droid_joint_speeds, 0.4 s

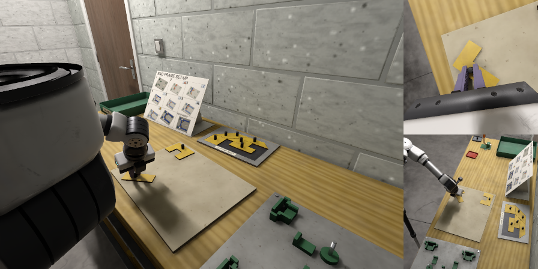R joints -108 103 116 129 126 70 -114, 484 377 33, 7 47 -88, 99 -15 0, 12. Torso joints 681. Base. Camera 251 -205 472, 61 64 -46, 71 -70 -3

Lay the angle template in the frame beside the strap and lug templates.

[-0.02, 0.10, -0.10, 0.04, -0.13, 0.01, 0.03, 1.00, 0.001, 0.000, 0.000, 0.000]
